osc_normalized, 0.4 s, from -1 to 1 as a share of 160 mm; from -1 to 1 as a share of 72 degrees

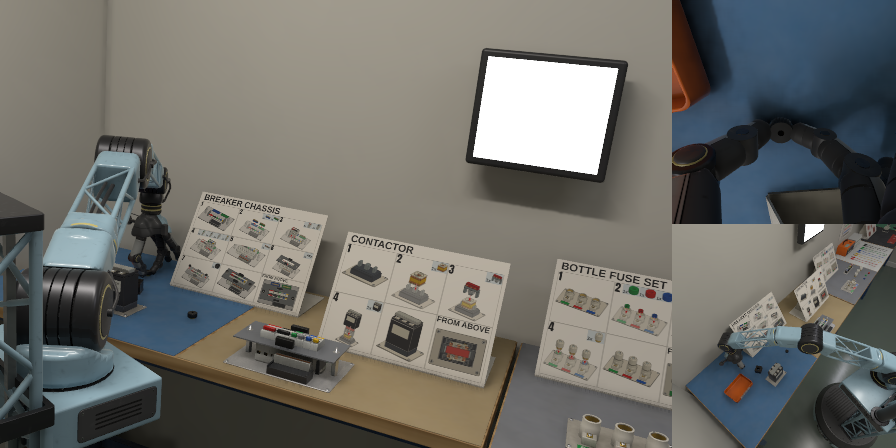R 668 686 23, 0 0 -100, 98 20 0, 18, tips 0 -25 175, 30 112 167, 0 16 177, -30 112 167. Base. Camera -426 -976 680, 74 63 -23, 66 -74 11

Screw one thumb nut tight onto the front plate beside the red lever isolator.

[-0.014, 0.000, 0.097, 0.000, 0.000, 0.000, 0.96, 0.000, 0.000, 0.000, 0.000, -0.064, 0.037, 0.000, 0.000, 0.000, 0.000, -0.063, 0.036, 0.000, 0.000, 0.000]
